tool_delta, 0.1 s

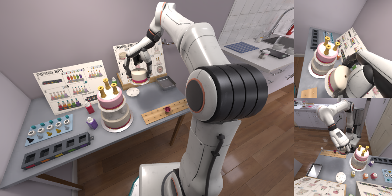R -43 358 534, 6 99 -12, -97 9 22, 80, tips 21 16 177, 34 117 178, 9 117 178, -14 61 79, -31 59 72. Base. Camera 1460, 0 72 70, 100 0 0

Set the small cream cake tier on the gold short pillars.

R527525474500501501485t501527497i499486499m500488498r500500500l501500500 B500500500
